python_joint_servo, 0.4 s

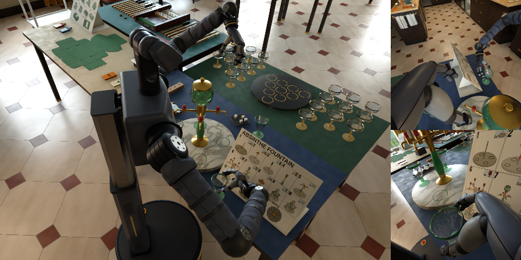R joints 47 54 -85 99 128 -48 -33, 325 -105 121, -67 38 -64, 49 87 0, 84, tips 15 -3 124, 24 96 125, 6 96 125, -10 40 66, -21 39 60. L joints 75 61 -37 91 125 -103 -3, 431 280 521, -42 -27 -87, -54 84 0, 80, tips 15 1 125, 24 -94 126, 7 -94 125, -10 -41 66, -21 -40 59. Torso joints 776. Base. Camera 10 -814 1193, 17 69 -70, 97 -23 2
right.servo_j([0.818, 0.940, -1.483, 1.732, 2.233, -0.844, -0.583])
right.gripper.move(0.084)
right.move_thumb(0.015, -0.003, 0.124)
right.move_index(0.024, 0.096, 0.125)
right.move_middle(0.006, 0.096, 0.125)
right.move_ring(-0.010, 0.040, 0.066)
right.move_little(-0.021, 0.039, 0.060)
left.servo_j([1.310, 1.058, -0.643, 1.591, 2.173, -1.801, -0.046])
left.gripper.move(0.080)
left.move_thumb(0.015, 0.001, 0.125)
left.move_index(0.024, -0.094, 0.126)
left.move_middle(0.007, -0.094, 0.125)
left.move_ring(-0.010, -0.041, 0.066)
left.move_little(-0.021, -0.040, 0.059)
torso.move(0.776)
base.move(0.000, 0.000, 0.000)

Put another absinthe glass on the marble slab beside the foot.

right.servo_j([0.779, 0.924, -1.491, 1.727, 2.215, -0.810, -0.602])
right.gripper.move(0.059)
right.move_thumb(0.015, 0.009, 0.124)
right.move_index(0.024, 0.082, 0.125)
right.move_middle(0.006, 0.084, 0.125)
right.move_ring(-0.010, 0.040, 0.065)
left.move_middle(0.006, -0.095, 0.125)
base.move(0.000, 0.000, -0.001)
